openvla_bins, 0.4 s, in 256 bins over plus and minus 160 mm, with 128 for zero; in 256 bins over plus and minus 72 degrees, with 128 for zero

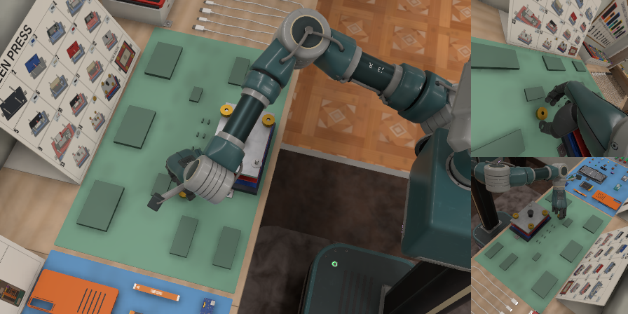R -115 64 1123, -2 49 87, -49 -76 42, 41, tips 15 19 125, 23 74 126, 7 75 125, -10 40 66, -22 39 60. Base. Camera 1051, 2 -49 -87

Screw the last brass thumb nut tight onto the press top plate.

128 136 142 128 128 128 108 128 128 128 128 128 128 128 128 128 128 128 128 128 128 128 128 128 128
